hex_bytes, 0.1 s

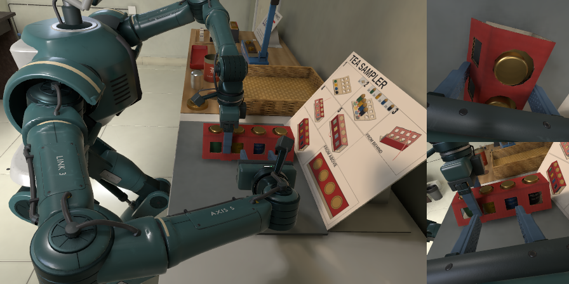R 123 413 516, -1 26 96, 100 0 1, 54. L 60 469 655, 1 100 -1, -1 1 100, 82. Base. Camera 519, 3 59 81, 100 -5 0

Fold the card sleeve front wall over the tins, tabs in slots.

8008008008008008008157F78007FB8008008005AC800800800
